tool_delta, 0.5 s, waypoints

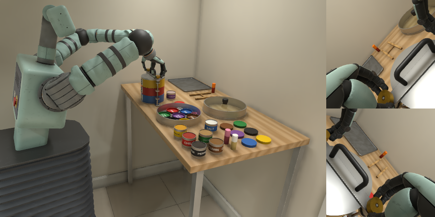R -18 334 1248, 1 100 0, 87 -1 49, 22, tips 11 22 104, 20 57 105, 5 56 105. L -75 333 1395, 0 100 -1, -95 0 -32, 21, tips 13 -23 104, 20 -56 105, 5 -57 105. Base. Camera 503, 1 38 92, 100 -3 0

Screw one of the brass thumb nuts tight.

R501501500500500604484t504517495i499492498m500493497 L498499500500500604484t499486496i499507498m500508497 B500500500
